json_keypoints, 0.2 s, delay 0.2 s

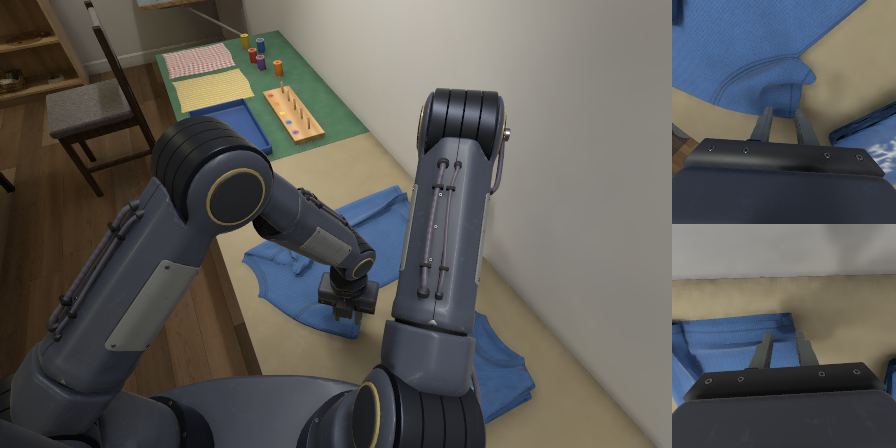R 551 -388 828, 8 -15 -98, -89 -46 0, 32. L 338 -146 830, 0 0 -100, -26 -97 0, 32. Base. Camera -38 -123 1559, 66 0 -75, -3 -100 -2
{"right": {"points": [540.8, -369.2, 946.3, 573.9, -375.6, 828.2, 527.4, -399.9, 828.1]}, "left": {"points": [337.8, -146.2, 949.7, 331.1, -170.6, 829.6, 344.6, -120.6, 829.8]}, "base": [0.0, 0.0, 0.000]}

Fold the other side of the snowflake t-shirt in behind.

{"right": {"points": [542.6, -368.6, 922.4, 575.3, -375.9, 804.2, 528.8, -400.2, 804.5]}, "left": {"points": [337.6, -146.8, 923.3, 330.3, -172.0, 803.4, 343.8, -122.1, 803.2]}, "base": [0.1, 0.0, 0.000]}
